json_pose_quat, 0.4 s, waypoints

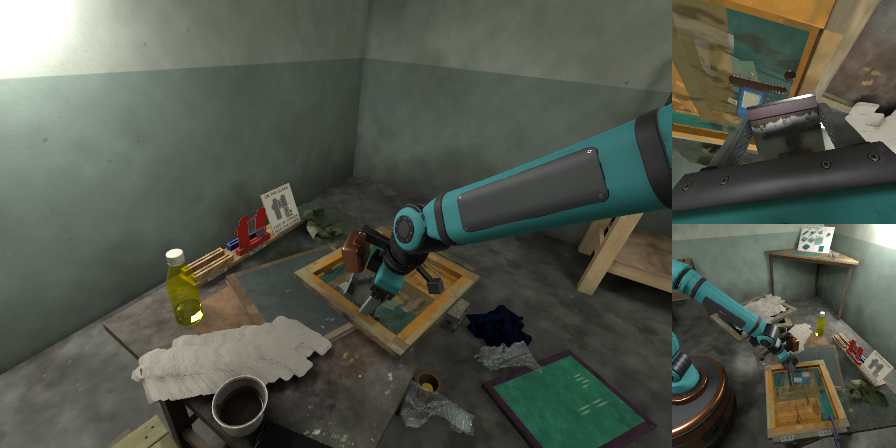R 688 -134 76, 37 1 -93, -40 90 -16, 85. Camera 395 325 569, 57 -64 -52, -72 -69 6
{"arm": {"position": [0.688, -0.134, 0.076], "rotation": [0.187, -0.215, 0.958, -0.039], "gripper": 0.085}}

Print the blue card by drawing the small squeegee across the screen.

{"arm": {"position": [0.646, -0.061, 0.075], "rotation": [0.068, -0.562, 0.819, -0.087], "gripper": 0.075}}
